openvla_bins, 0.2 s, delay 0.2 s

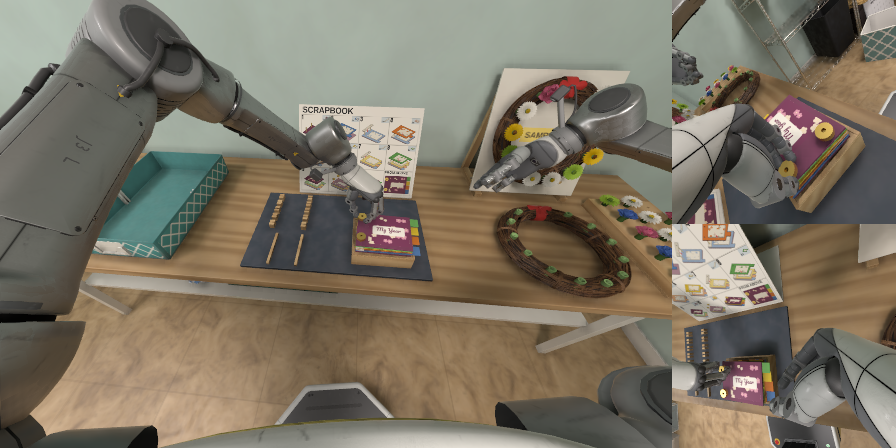R 347 -98 534, -83 55 -2, 5 12 99, 5, tips 16 35 135, 17 66 135, 7 47 80, -11 44 71. L 77 -24 648, 1 66 75, -93 -28 25, 16, tips 15 -32 134, 26 -63 135, 7 -65 135, -11 -45 61. Base. Head -3 48. Camera 569, 0 -67 -75

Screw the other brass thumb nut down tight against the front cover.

128 128 128 128 128 128 13 128 128 128 128 128 128 128 128 128 128 128 128 128 128 128 129 184 190 3 127 129 127 128 128 128 128 128 128 127 127 128 128 128 128 128 128
